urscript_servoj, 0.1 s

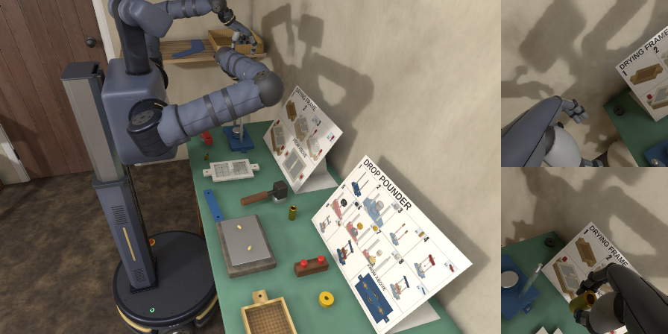R joints 108 6 -89 110 71 -85 89, 429 107 280, 0 0 -100, 96 28 0, 18, tips 15 33 124, 24 65 126, 6 67 125, -10 43 56, -22 42 51. L joints -2 112 21 108 101 -67 27, 480 400 381, 0 1 -100, -100 0 0, 68, tips 15 -5 124, 24 -88 125, 6 -89 126, -10 -41 66, -21 -39 59. Torso joints 685. Base. Camera 125 -992 837, 22 76 -61, 96 -26 2
servoj([1.8918, 0.1128, -1.5613, 1.9138, 1.2434, -1.4836, 1.5571]) # right
rq_move(207) # right
set_thumb([0.015, 0.033, 0.124]) # right
set_index([0.024, 0.065, 0.126]) # right
set_middle([0.006, 0.067, 0.125]) # right
set_ring([-0.010, 0.043, 0.056]) # right
set_little([-0.022, 0.042, 0.051]) # right
servoj([-0.0375, 1.9562, 0.3733, 1.8922, 1.7571, -1.1612, 0.4792]) # left
rq_move(74) # left
set_thumb([0.015, -0.005, 0.124]) # left
set_index([0.024, -0.088, 0.125]) # left
set_middle([0.006, -0.089, 0.126]) # left
set_ring([-0.010, -0.041, 0.066]) # left
set_little([-0.021, -0.039, 0.059]) # left
set_torso([0.685])
set_base([0.000, 0.000, 0.0000])

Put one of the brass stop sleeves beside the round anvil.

servoj([1.9049, -0.0074, -1.5231, 1.7665, 1.2626, -1.4454, 1.4369]) # right
rq_move(247) # right
set_thumb([0.016, 0.048, 0.120]) # right
set_index([0.023, 0.057, 0.123]) # right
set_middle([0.006, 0.061, 0.122]) # right
set_little([-0.021, 0.041, 0.052]) # right
servoj([-0.0352, 1.9527, 0.3714, 1.8951, 1.7545, -1.1614, 0.4803]) # left
set_ring([-0.010, -0.041, 0.065]) # left
set_torso([0.686])
set_base([0.000, 0.000, -0.0001])
